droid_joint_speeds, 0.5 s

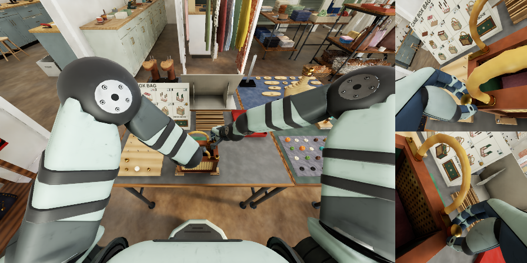R joints 130 14 30 114 20 15 -22, 513 -90 144, -1 -1 -100, 93 36 -1, 17, tips 11 25 105, 20 55 106, 5 54 106, -9 34 55. L joints 136 -13 42 125 55 1 67, 423 93 144, 0 0 -100, -81 -59 0, 16, tips 13 -25 105, 20 -52 106, 5 -54 105, -8 -33 55. Torso joints 745. Base. Head 0 50. Camera 132 0 681, 64 0 -77, 0 -100 0

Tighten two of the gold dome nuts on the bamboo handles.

[0.00, -0.10, 0.05, 0.01, 0.20, 0.05, 0.36, 1.00, 0.006, 0.035, -0.015, -0.001, -0.017, -0.005, -0.002, -0.018, -0.008, 0.000, 0.000, -0.009, 0.02, 0.06, -0.04, 0.10, -0.09, 0.21, -0.22, 1.00, 0.003, -0.028, -0.012, -0.003, 0.013, -0.007, -0.002, 0.011, -0.006, 0.000, 0.000, -0.009, 0.000, 0.000, 0.000, 0.000, 0.00, 0.00]
